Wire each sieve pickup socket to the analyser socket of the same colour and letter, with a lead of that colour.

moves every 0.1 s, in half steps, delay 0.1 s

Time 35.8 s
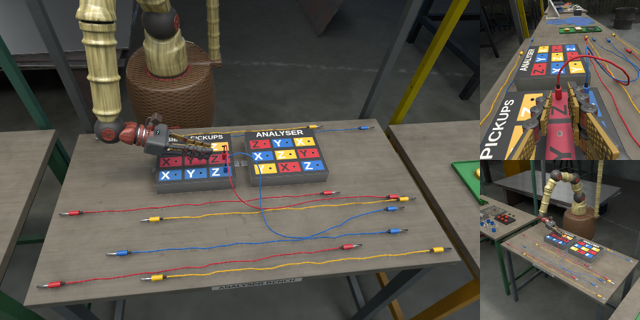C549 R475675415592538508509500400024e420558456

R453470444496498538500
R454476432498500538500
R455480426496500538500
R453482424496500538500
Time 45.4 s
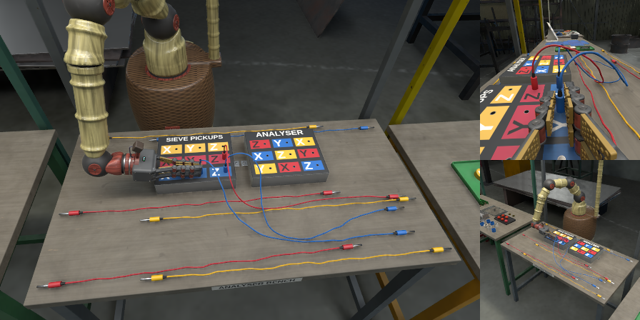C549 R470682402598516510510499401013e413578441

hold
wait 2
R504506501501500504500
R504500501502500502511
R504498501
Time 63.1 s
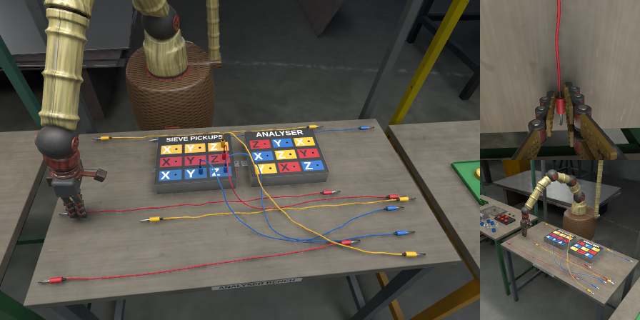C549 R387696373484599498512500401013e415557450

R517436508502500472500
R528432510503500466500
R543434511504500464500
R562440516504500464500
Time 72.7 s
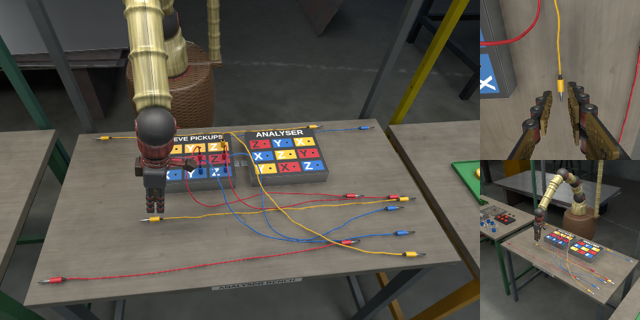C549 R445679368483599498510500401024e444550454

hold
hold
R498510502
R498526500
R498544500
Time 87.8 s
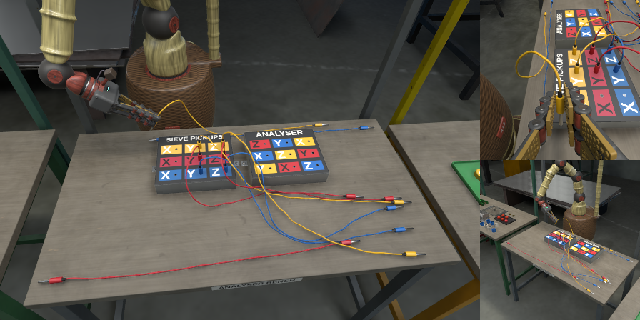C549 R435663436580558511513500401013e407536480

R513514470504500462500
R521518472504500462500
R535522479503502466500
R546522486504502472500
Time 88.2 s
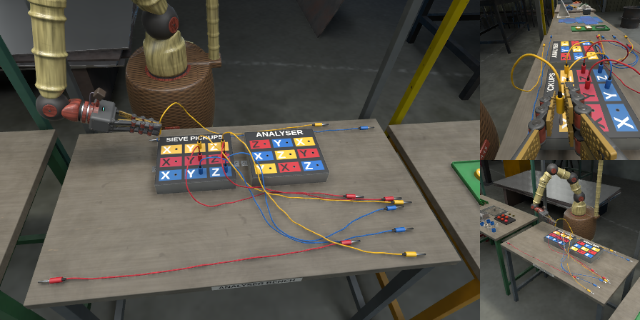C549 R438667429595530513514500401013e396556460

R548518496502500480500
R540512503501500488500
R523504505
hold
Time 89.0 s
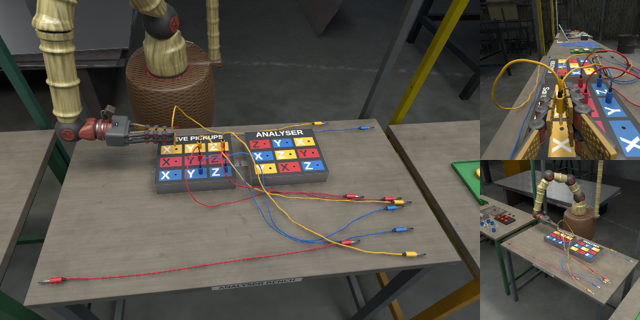C549 R447671427598517513513500401013e397563454

R504498501
hold
hold
hold
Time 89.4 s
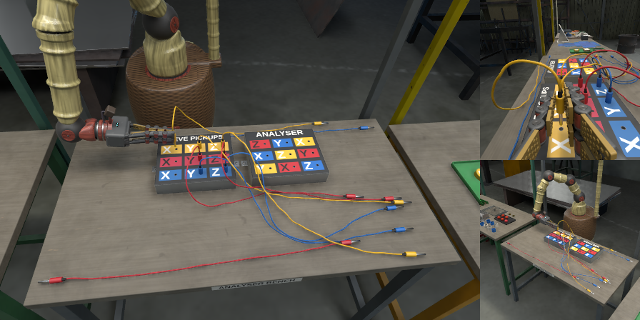C549 R447671427598517513513500401013e397563454

R503504503
R506510501
R506514501
R504514501
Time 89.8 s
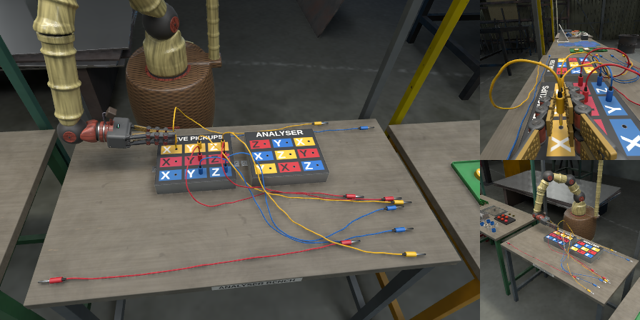C549 R448673427598517513514500401013e397564453

R502518502
R502520502
R502522502
R502520502500500502500
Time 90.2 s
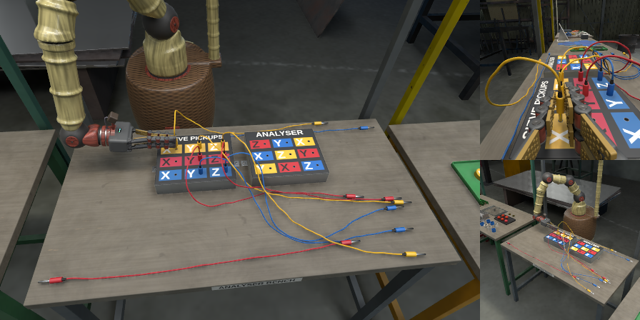C549 R448677427598516513514500401013e396568451

R503520503
R504518501501500506500
R504522501
R504526501
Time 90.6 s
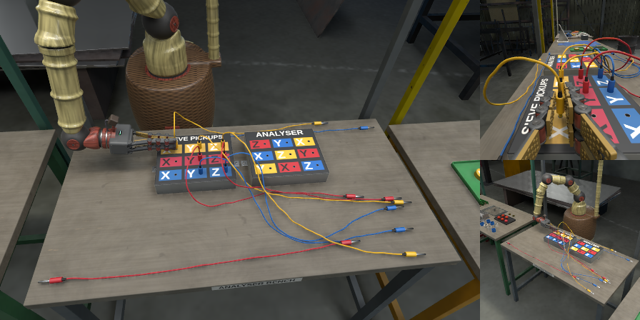C549 R448679427598516513514500401013e395570449

R504528501498502510500
R504520501498502508500
R504516501
hold
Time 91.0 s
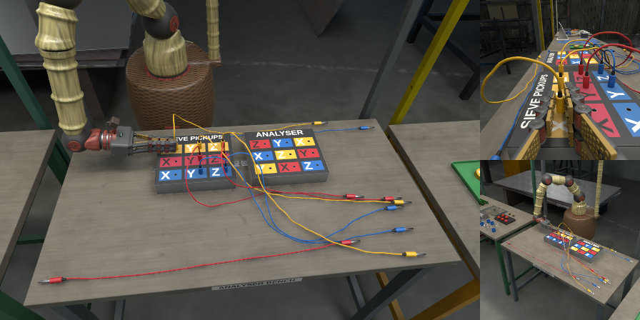C549 R447682427598517513513500401013e395572449

hold
hold
R506508501501500504500
R504500501500500502511
R504498501
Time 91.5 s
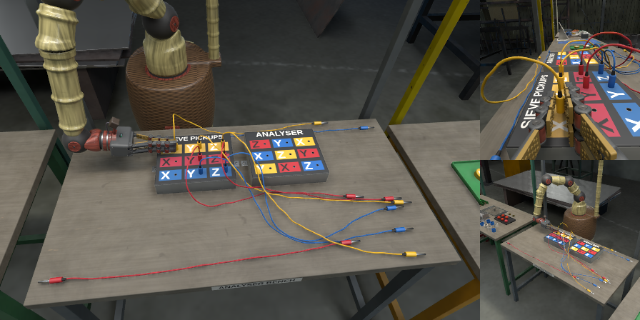C549 R447682427598516514514500401013e395572448

hold
hold
hold
hold
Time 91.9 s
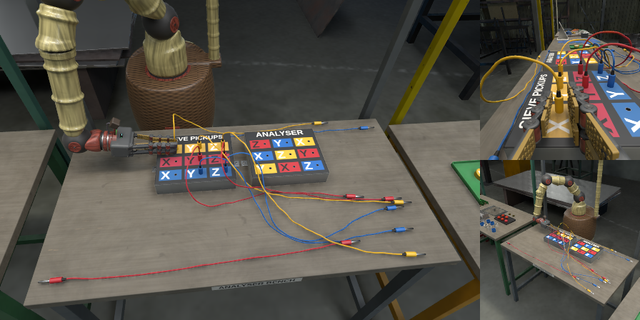C549 R448682427598517513514500401024e395572449

R497496503
R485492501500500502500
R470488497499500506500
R458476495498500518500
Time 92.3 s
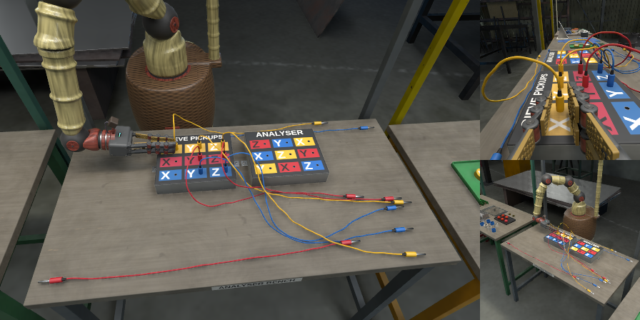C549 R446681427598518513513500401024e394571449

R452466493496500528500
R452460485495502534500
R455464472496502536500
R456468449496500536500
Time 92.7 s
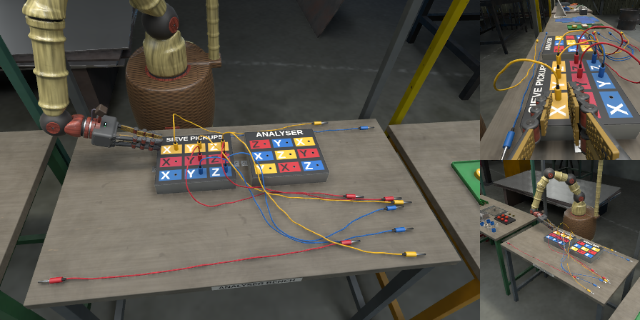C549 R435675424592538511512499401024e395559458

R458474429496498536500
R460478413496500536500
R463480408494500536500
R463482408494500536500
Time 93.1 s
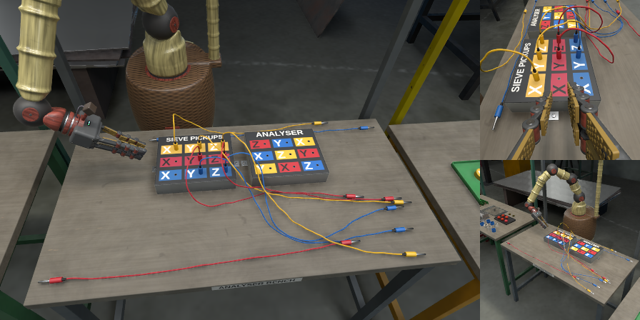C549 R425670406577563510513500401024e402548462

R463484408495502534500
R464484406495502534500
R466486406494502536500
R466492406494502536500
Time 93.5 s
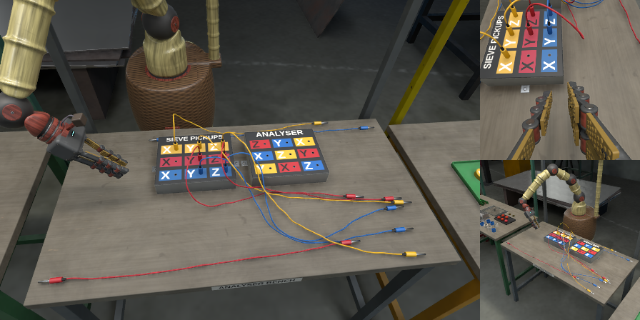C549 R417668388561579508512500401024e405548460

R466494406494502536500
R463498408494500536500
R463500408494500536500
R465504408494502536500
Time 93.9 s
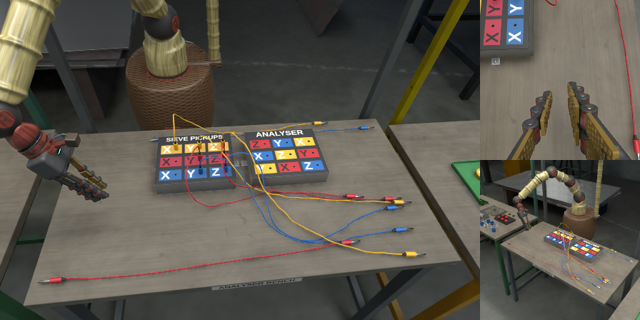C549 R409667367539592505512500401024e409551453

R466506406494502536500
R465512408496500536500
R463514408496500536500
R465518410495502534500
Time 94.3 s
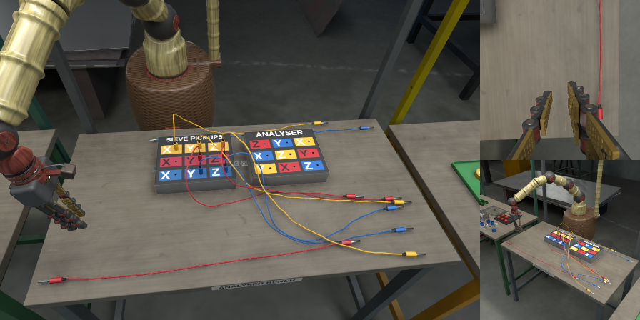C549 R401669346514599502511501401024e413560442

R467522417495502534500
R471530428495500532500
R477536439496500528500
R481536457496500520500
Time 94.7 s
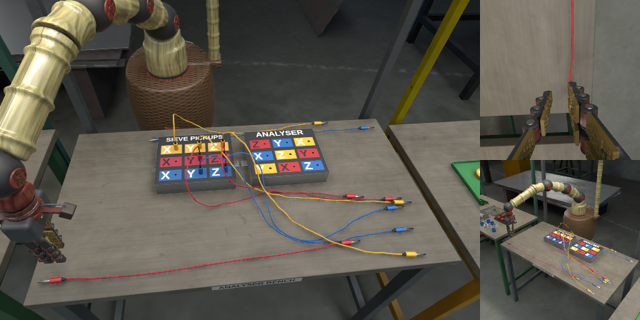C549 R394674328492600500510500401024e416575431

R488528473497500514500
R494514490
R500504502
hold
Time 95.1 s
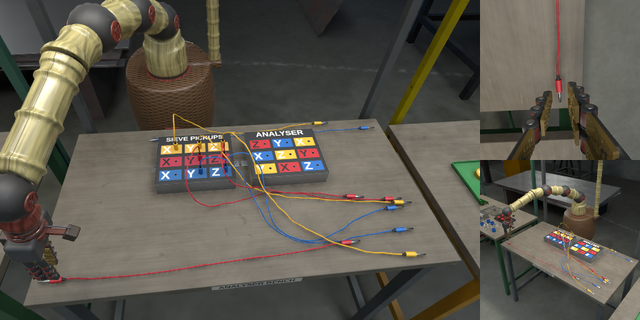C549 R392679323484599499510500400024e418585426

hold
hold
hold
hold
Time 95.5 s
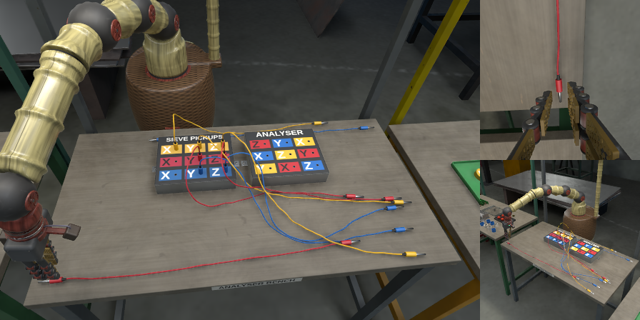C549 R392679323484599498510500400024e418585426

R501496504
hold
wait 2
R499510504500498502500
R499524506
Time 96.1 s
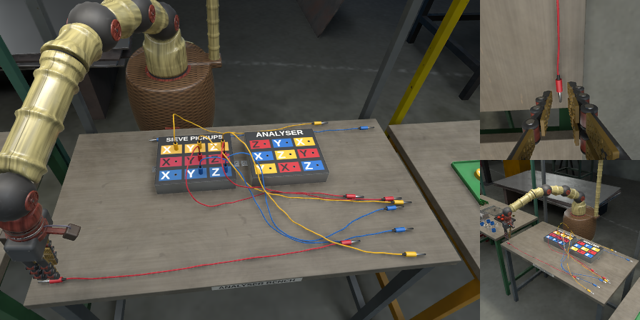C549 R391680323483599498510500401024e418585426

R499542506500496500500
R497550505
R497552505500498500500
R499546506
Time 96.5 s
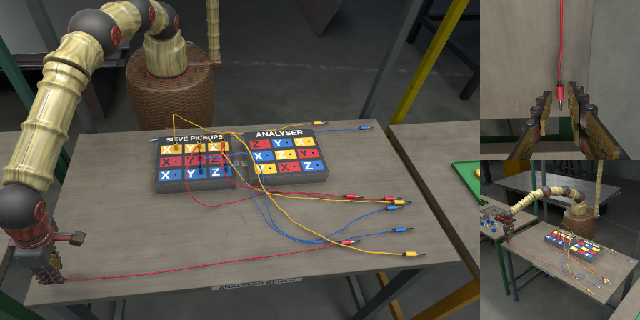C549 R391691323483599498512500401024e417590424

R501534504
R503520505498500500476
R503508505
R501504504
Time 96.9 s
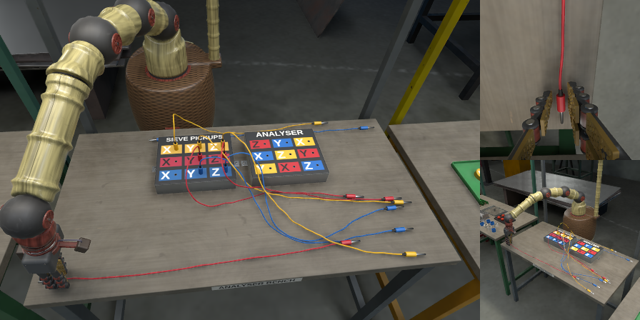C549 R391696324483599498513500401024e417592424

hold
hold
hold
hold
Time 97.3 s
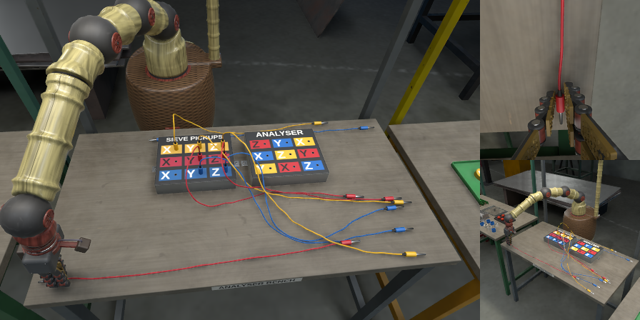C549 R391696323484599497513499401013e417592424

hold
hold
R503484507503500497500
R506464510502500490500
R512440511502500480500
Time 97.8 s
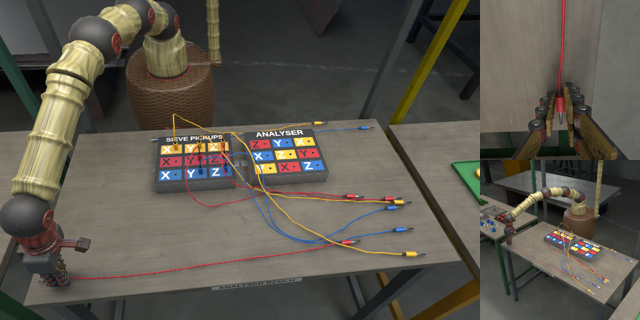C549 R391696324484599498513500401013e417592424

R519428516505500470500
R530426523504500464500
R543432530505500460500
R563438539505500460500
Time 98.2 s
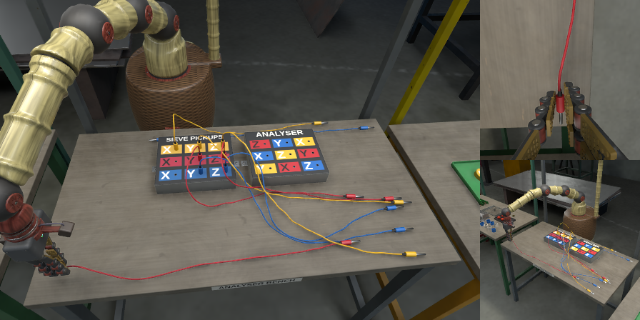C549 R394683327503600500512499401013e413585427

R578446546506500462500
R589454551506500464500
R593460553505500466500
R592464555505500466500
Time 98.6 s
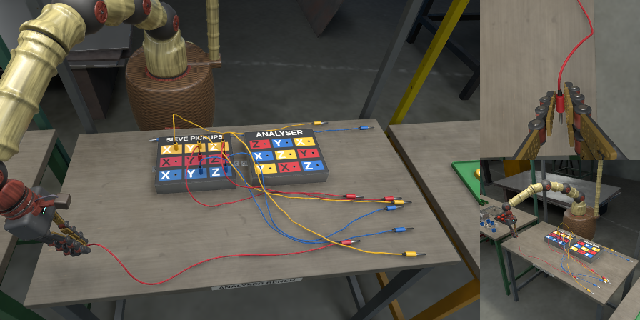C549 R409673335529596503512499401013e412575432

R590464557506500464500
R584468564506500462500
R578472573504500462500
R567476585504500462500
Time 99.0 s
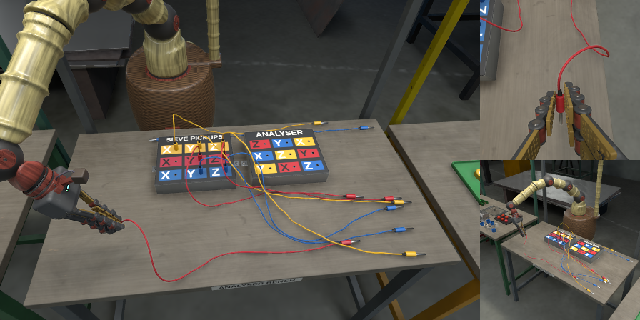C549 R428666347552585506512500401013e413566438

R555480594505500460500
R539488601505500460500
R523496608507500461500
R510502611507500461500
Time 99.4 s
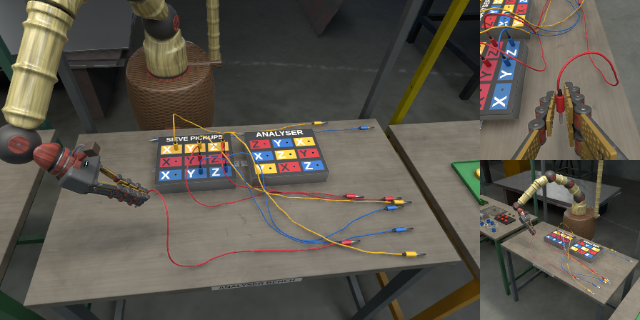C549 R440663368575565507510499401013e410557448

R499506615506500462500
R493510615506500464500
R489512614503498466500
R494514611503498466500
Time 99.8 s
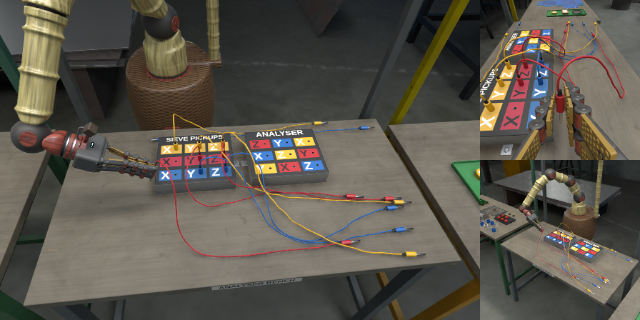C549 R440664389589546508509499400013e405557452

R503516605505498468500
R523518583504498472500
R540520560503498478500
R548518535501498486500
